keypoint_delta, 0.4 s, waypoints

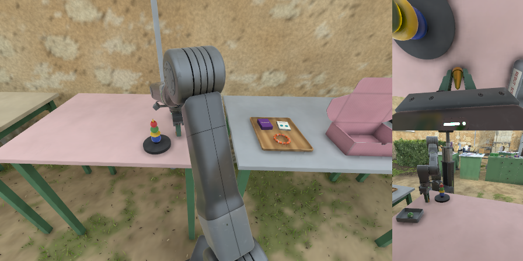R -86 492 656, 0 100 0, -19 0 98, 25. Base. Camera 510, 0 59 80, 100 0 0

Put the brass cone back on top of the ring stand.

R476418479510500517486500482 B500500500
